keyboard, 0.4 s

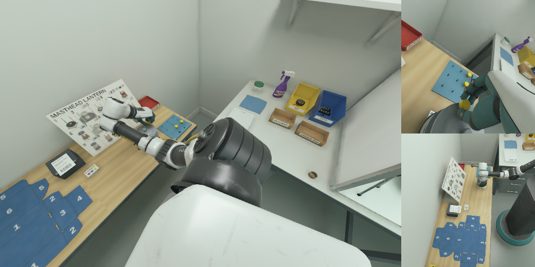R -299 580 499, 0 100 1, 64 0 77, 15, tips 18 32 124, 24 62 125, 6 61 125, -10 43 55, -22 42 50. Base. Head -69 54. Camera 1553, 0 81 59, 100 0 0

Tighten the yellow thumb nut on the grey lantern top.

> d4 w1 q43 z7 thumb 1 -4 0 index -1 4 0 middle 0 3 0
